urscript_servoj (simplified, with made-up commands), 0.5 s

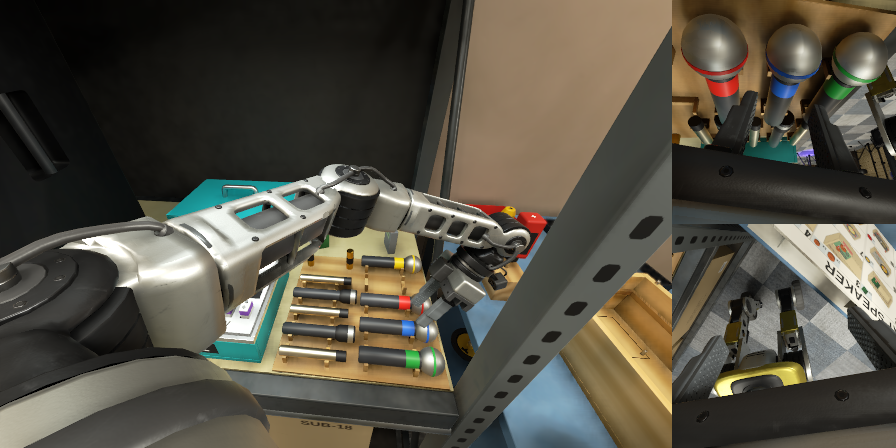R joints 117 48 -80 128 -57 101 -95, 281 -153 1166, 0 0 -100, 0 -100 0, 110. L joints 82 13 -103 56 -83 106 -12, 456 156 902, -46 31 -83, -78 -59 21, 48. Torso joints 454. Base. Head 43 35. Camera 104 60 1344, 59 56 -58, 68 -73 0
right: servoj([2.0411, 0.8381, -1.3969, 2.2332, -0.9933, 1.7671, -1.6606])
right: rq_move(0)
left: servoj([1.4242, 0.2222, -1.8048, 0.9838, -1.4417, 1.8518, -0.2098])
left: rq_move(144)
set_torso([0.454])
set_base([0.000, 0.000, 0.0000])
set_head([0.7545, 0.6186])

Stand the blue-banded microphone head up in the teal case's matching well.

left: servoj([1.3533, 0.2983, -1.8345, 1.0898, -1.4804, 1.7625, -0.1700])
